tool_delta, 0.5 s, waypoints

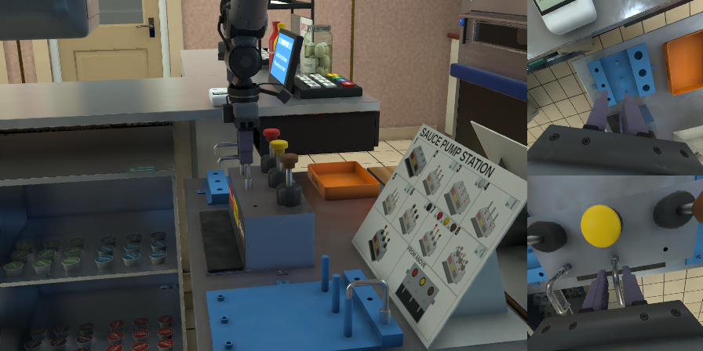R -47 371 1291, -1 100 0, 15 0 -99, 26. L -74 286 1681, 0 100 0, 93 0 -36, 26. Base. Camera 561, -1 31 95, 100 2 0

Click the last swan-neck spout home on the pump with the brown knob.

R526568444500500500500 L500500500 B500500500
